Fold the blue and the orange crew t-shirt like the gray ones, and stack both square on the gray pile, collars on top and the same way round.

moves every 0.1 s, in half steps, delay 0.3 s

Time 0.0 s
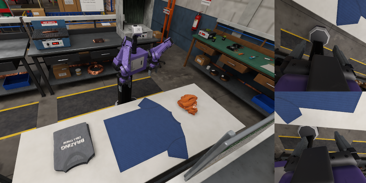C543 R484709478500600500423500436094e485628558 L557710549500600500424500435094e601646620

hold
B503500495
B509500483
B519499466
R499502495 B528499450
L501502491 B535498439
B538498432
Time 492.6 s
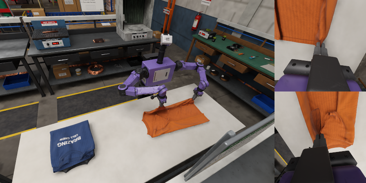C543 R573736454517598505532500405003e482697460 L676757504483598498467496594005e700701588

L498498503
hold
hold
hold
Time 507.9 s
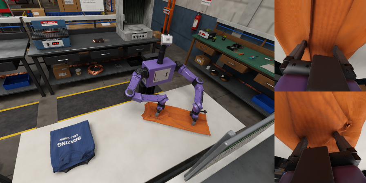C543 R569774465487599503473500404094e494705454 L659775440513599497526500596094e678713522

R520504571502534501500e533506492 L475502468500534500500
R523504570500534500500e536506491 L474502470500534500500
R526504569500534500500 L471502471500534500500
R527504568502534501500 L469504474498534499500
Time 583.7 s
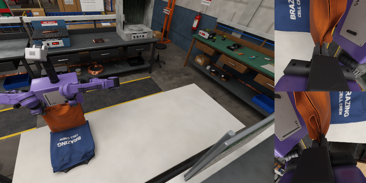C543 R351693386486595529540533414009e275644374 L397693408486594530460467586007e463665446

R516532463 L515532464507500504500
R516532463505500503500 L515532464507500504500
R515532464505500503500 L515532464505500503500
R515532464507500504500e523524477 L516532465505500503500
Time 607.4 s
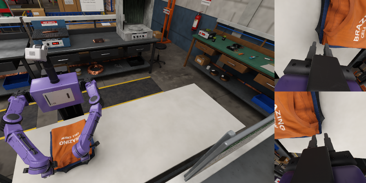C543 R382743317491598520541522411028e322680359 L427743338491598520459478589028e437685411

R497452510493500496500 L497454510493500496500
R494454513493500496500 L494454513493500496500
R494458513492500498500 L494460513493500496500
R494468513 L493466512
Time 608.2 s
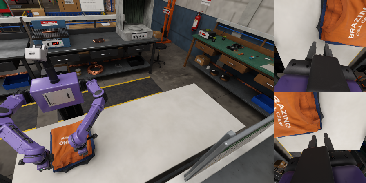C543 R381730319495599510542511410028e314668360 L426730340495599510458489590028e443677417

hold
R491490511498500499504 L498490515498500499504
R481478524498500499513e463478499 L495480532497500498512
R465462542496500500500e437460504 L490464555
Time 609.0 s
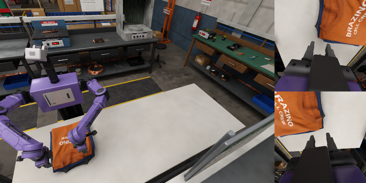C543 R378726322496600509542509410041e308664360 L425727344496600509458490590040e447674421

R439448580495500497507 L478448597495500497506
R438454582495500497500e413462531 L476452598495500497500
R440456583495500497505e415468532 L476456600497500498506
R439460585e418474534 L475458602497500498500e535494566
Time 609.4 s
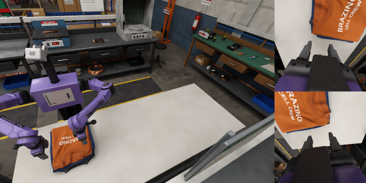C543 R370718333498600505542505409057e294655363 L423718357497600505458494591057e456670432

R439462585496500500506e421476538 L475460602497500498505
R438464586496500500500e421480541 L474464604495500497500
R438464586496500500505 L474466604495500497506
R439466589497500498500 L473466605
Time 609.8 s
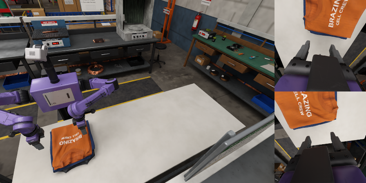C543 R361711345500600502542502409069e281649368 L419711372499600502458498591069e462667443

R439468589497500498506 L472468604497500498505
R438472591497500498500e426502541 L472470604497500498500
R438474591494500499506e426518530 L471472606495500497506
R437476593e429534517 L472476607495500497500
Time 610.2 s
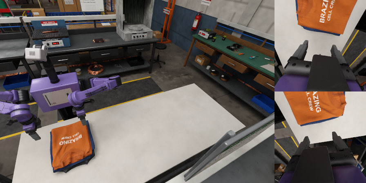C543 R352705358501600499542498409080e269646374 L415705388501600499458501591081e467667453

R439478589494500499500e435542510 L471478606
R446482577e447540506 L474484592497500498500
R455488562e461534502 L478488575
R471492541e477524500 L487492548
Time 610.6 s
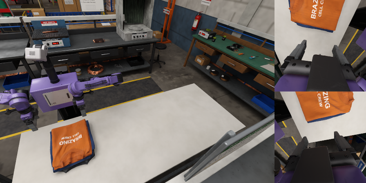C543 R342701372502600496542495409092e257648380 L411701404502600496458505591092e469666462

R485496521500500500500
hold
hold
hold
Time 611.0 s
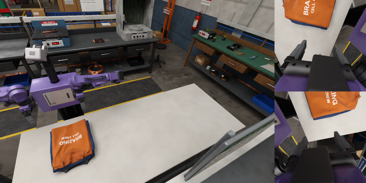C543 R335699383503600493542493409092e250653381 L407699416503600493458507590092e470667468

hold
hold
hold
hold
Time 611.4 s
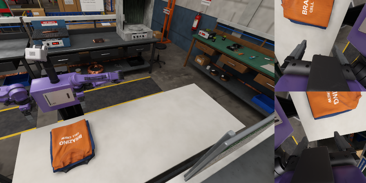C543 R334699384503600493542493410092e249654381 L407698418503600494458507591092e470667469

hold
hold
hold
hold
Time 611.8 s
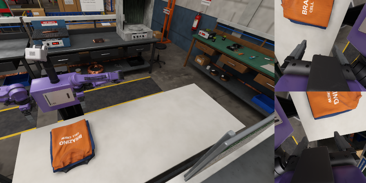C543 R334699384503600494542493410092e249654381 L407698418503600494458507591092e470667469

hold
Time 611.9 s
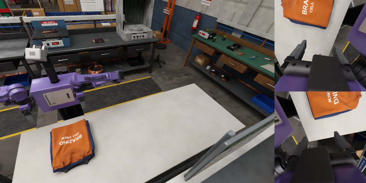C543 R334699384503600494542493410092e249654381 L407698418503600494458507591092e470667469

hold
hold
hold
hold
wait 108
done
